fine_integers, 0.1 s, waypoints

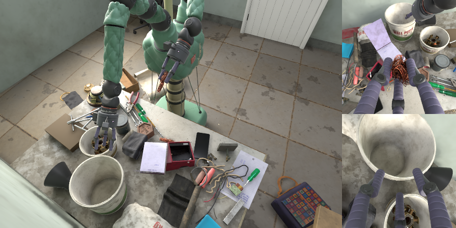R 181 -870 249, 15 -66 -74, -35 -73 58, 52. L 291 -546 416, -8 -81 -58, -94 -13 32, 27. Camera 691 -1106 1023, -36 52 -77, 85 52 -4
18139,-87007,24913,24006,-3690,3542,5241,29118,-54574,41615,18094,-13385,5928,2670

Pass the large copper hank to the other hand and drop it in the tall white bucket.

14935,-95077,23975,23939,-3872,3564,5241,29202,-54596,41522,18070,-13357,5866,29
